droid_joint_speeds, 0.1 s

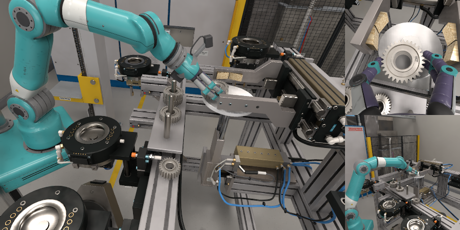R joints 52 17 82 19 38 40, 445 -404 196, 67 -44 -60, -52 -85 5, 67, tips 0 -41 123, 10 41 123, -10 41 123. Torso joints 582. Camera 28 -703 471, 54 59 -60, 76 -64 6

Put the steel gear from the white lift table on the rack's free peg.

[0.01, -0.03, 0.02, -0.01, 0.02, 0.00, 0.51, 0.000, 0.021, -0.009, 0.000, -0.026, -0.008, 0.000, -0.026, -0.009, 0.000]
